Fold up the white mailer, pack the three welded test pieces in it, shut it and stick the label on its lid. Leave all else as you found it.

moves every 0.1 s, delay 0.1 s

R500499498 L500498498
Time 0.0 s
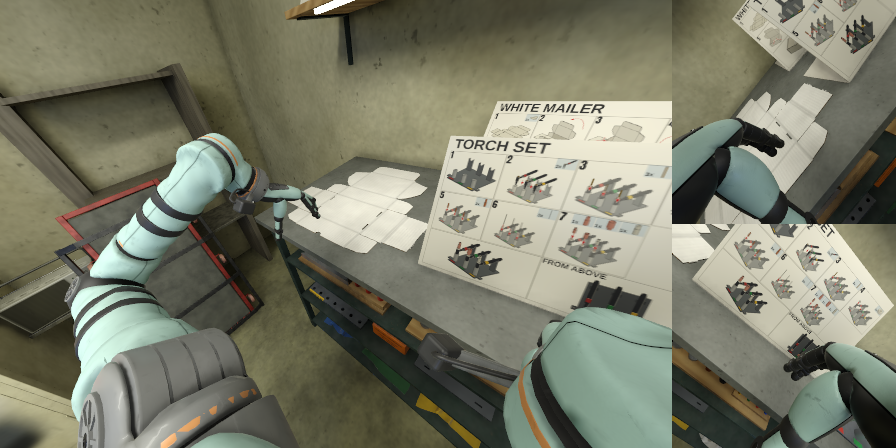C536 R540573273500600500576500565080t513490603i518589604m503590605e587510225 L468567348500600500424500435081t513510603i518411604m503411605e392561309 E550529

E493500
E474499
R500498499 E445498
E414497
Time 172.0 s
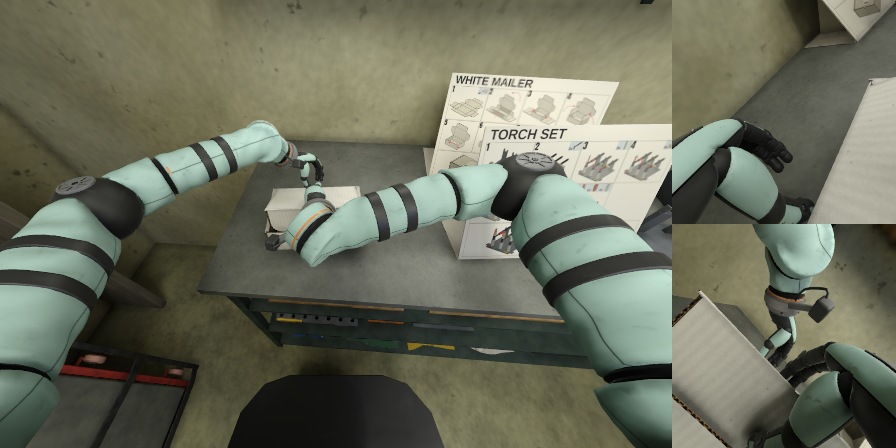C551 R489594339498592539496461592058t513505604i518575605m503576605e564550309 L485605377523597488454500411040t513487605i518434605m503435605e418556304 E500543

R501499497493500500500t500503500i500498500m500499500
R501500496489500499500t500501500
R501502496486500499500i500499500
R501505496485500500500t500500501m500499500
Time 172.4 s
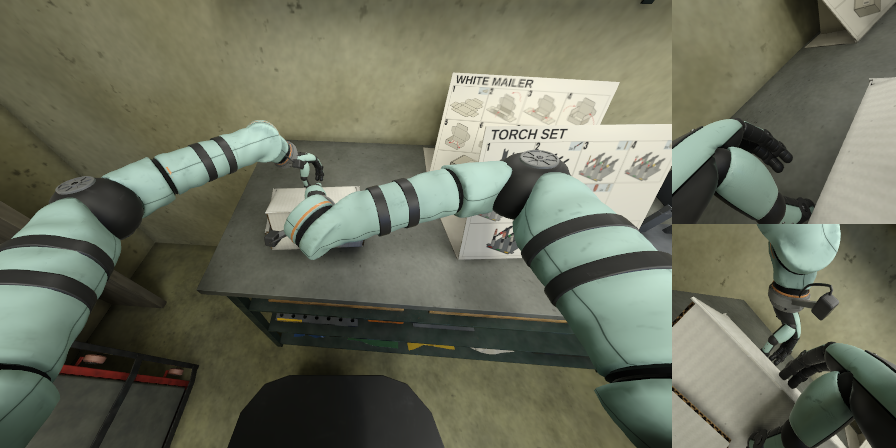C551 R489595338499595531496469595058t513505604i518576605m503577605e564549309 L485605377523597488454500411040t513487605i518434605m503435605e418556304 E500543

R501506496486500500500
R501507496489500500500t500498500m500497500
R501508497492500500500m500496501
R501506498495500500500m500495501
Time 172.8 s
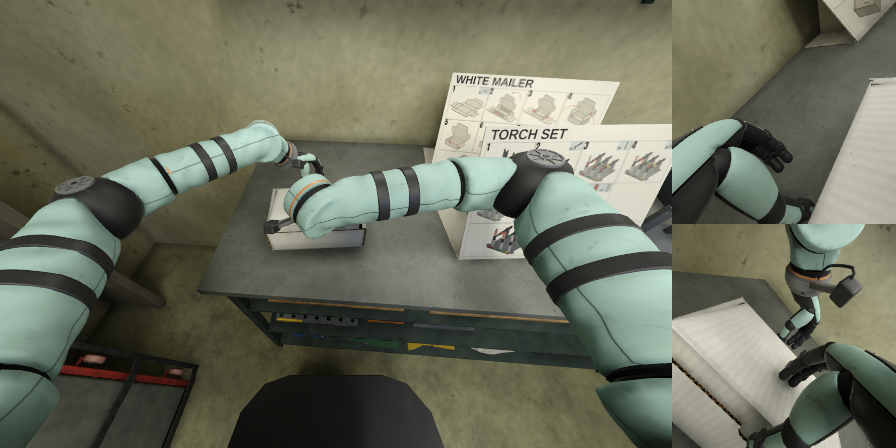C551 R489598336499599511495489599059t513505605i518575605m504578605e565549308 L485605376523597488454500411040t513487605i518434605m503435605e418556304 E500543

Rm500495501
R500500498m500495500
Rm500494500
hold
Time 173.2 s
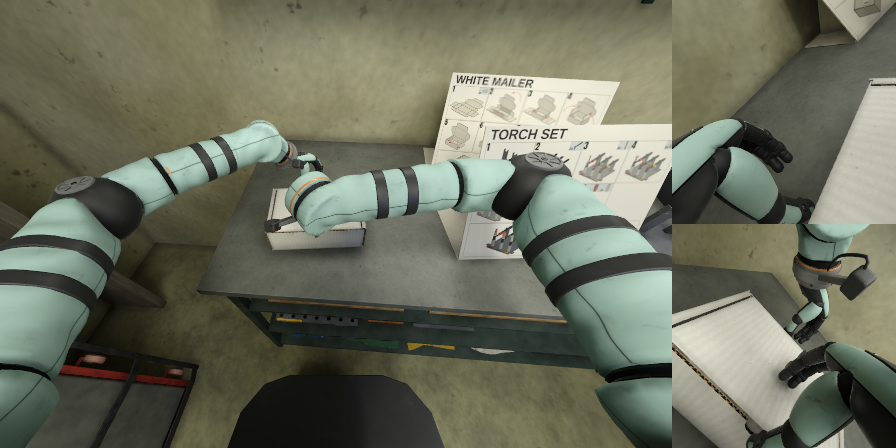C551 R489599336499600507495493600059t513504604i518575605m504577605e565550308 L485605376523597488454500411040t513487605i518434605m503435605e418556304 E500543

R501492497t500505500i500494500 L500491500t500499500i500501500
R501475494t500511500i500488500m500490500 L500475503t501490498i500506499m501503499
R509463493t500502500i500498500m500498500 L496464500501500501500t500498500i500502500m500502500
R525463492500499500500t500510500i500494500m500496500 L488461491502499502500t500491499i500505500m500503500
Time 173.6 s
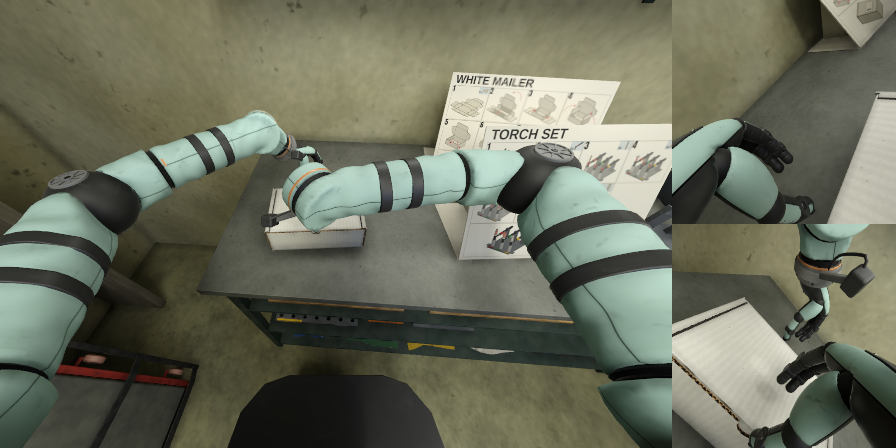C551 R490593334499600507495493600045t513510605i518567605m504569605e566547308 L485599377523597488454500411033t513483604i518437605m503436605e418554304 E500543

R542471492500498500500t500502500m500497500 L478467479502499503500t499502501i500499501m500501501
R555482493500497499500t500504500i500495500m500495500 L469477466503499504500
R563490494500497499500t500502500i500498500m500499500 L463485458504499504500
R565493495500498499500t501513498i500492499m500496499 L461488456504499504500t500502500
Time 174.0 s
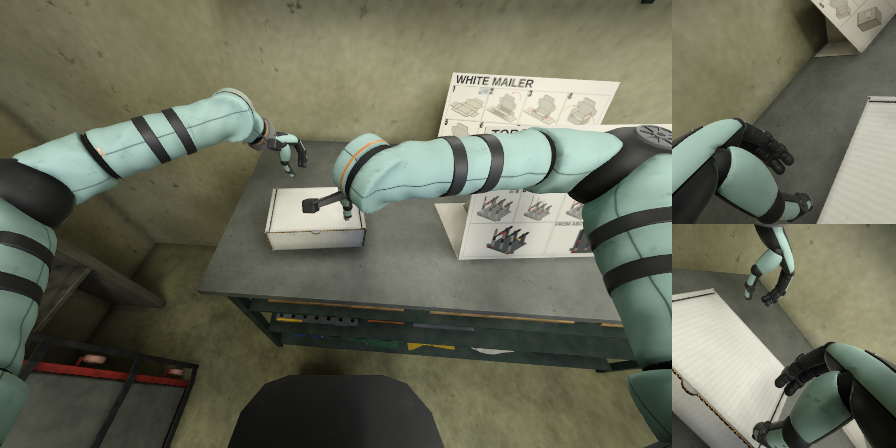C551 R509583332499600507492493599037t513514605i518563605m504565605e583539305 L474587367518598494455503411032t512482605i518438606m503437606e405545299 E500543

R565493495500498500500t500501500i500499500m500499500 L461488456503499505500
R565492495500497500500t500509498i500494499m500495499 L461488455503499505500
R565492495500497499500t499495501i500503501m500499501 L461488455503500505500
R565493495501498499500 L461489456503500505500
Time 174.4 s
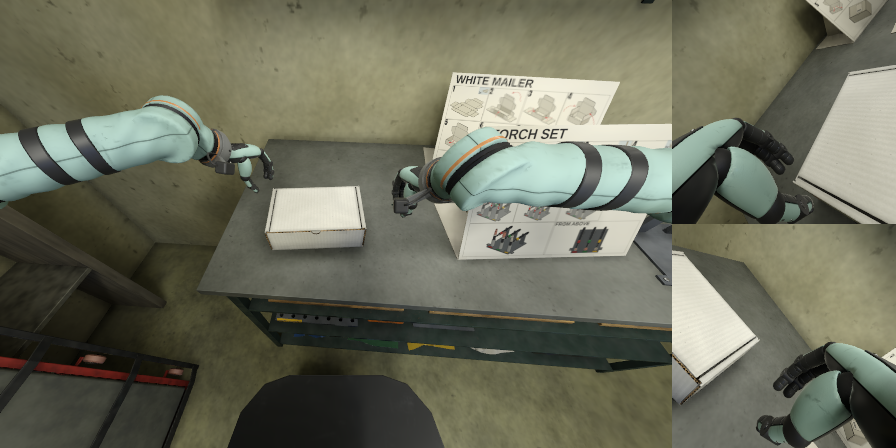C551 R533580330498600508488492599029t513520604i518560605m504563605e611538288 L458583351513599501457506410034t512484605i518437606m503437606e385538282 E500543

R564493495501498499500 L460489456503499505500
R564493494500497499500 L460488456503499505500
R552494495 L468490464503499504500
R526496497500499500500 L484495481
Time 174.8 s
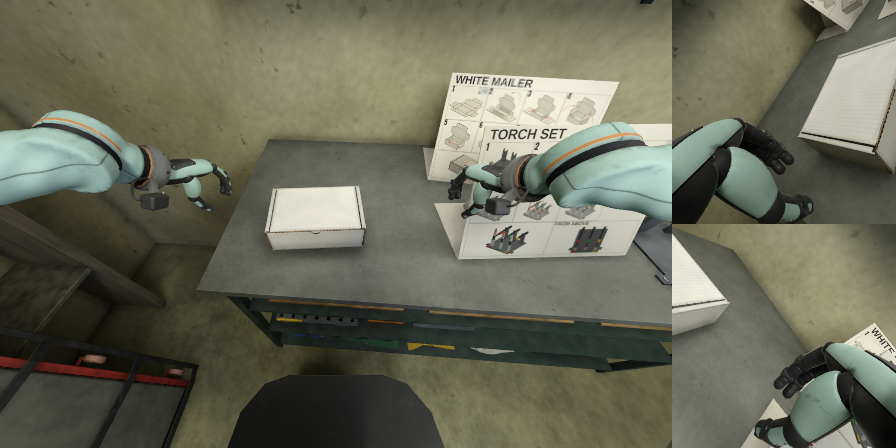C551 R564577328498600509484491598033t512516605i518562606m504563606e629533260 L439577331505600508458510410034t512484605i518437606m503437606e373530260 E500543

R506498500
hold
hold
hold
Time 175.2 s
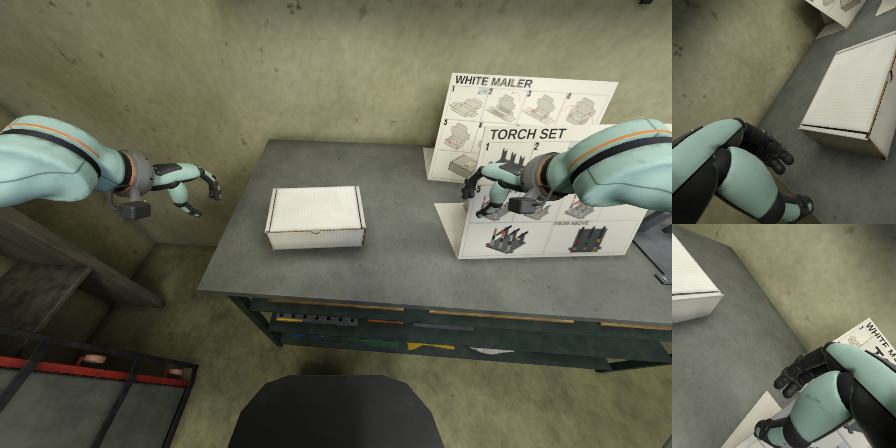C551 R568577328498600508483491598033t512516605i518562606m504563606e630530253 L437577329504600508458509410034t512484605i518437606m503437606e371528253 E500543

hold
R500498497 L499497496
R500499498 L499498497
R500499499
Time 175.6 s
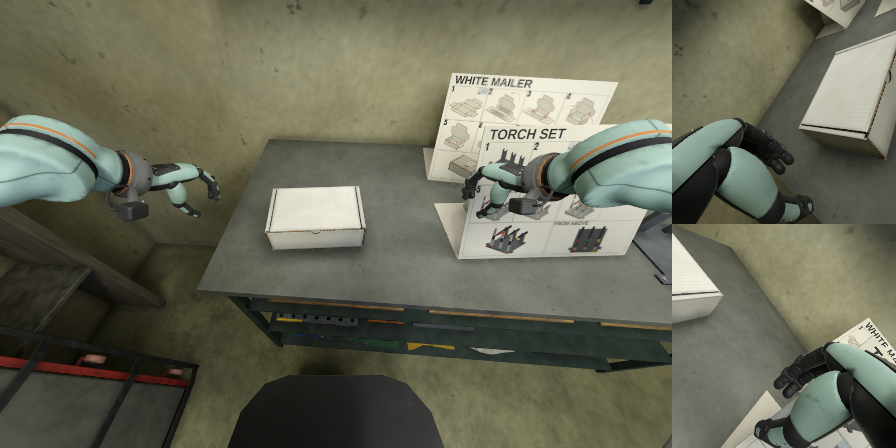C551 R568577328498600509483491598033t512516605i518562606m504563606e630530254 L437577328504600508458509410034t512484605i518437606m503437606e371528253 E500543

hold
hold
hold
B500497500
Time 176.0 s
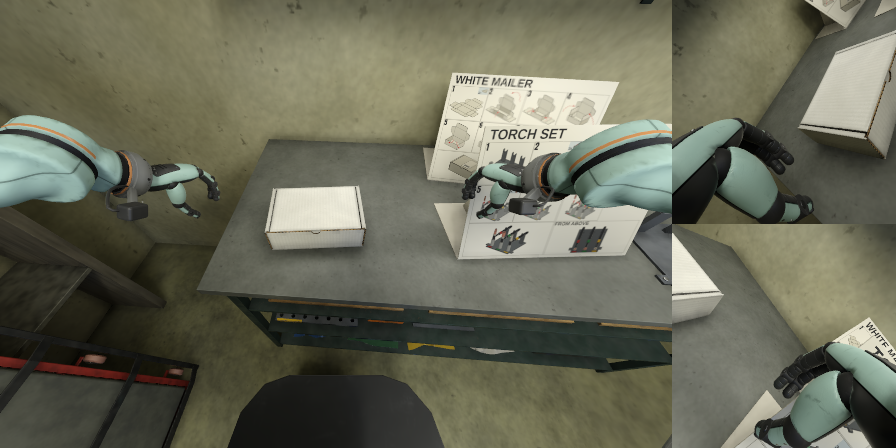C551 R568577328498600509483491598033t512516605i518562606m504563606e630530253 L437577328504600508458509410034t512484605i518437606m503437606e371528253 E500543

B499492500
B498485499
B497477498
B496470498
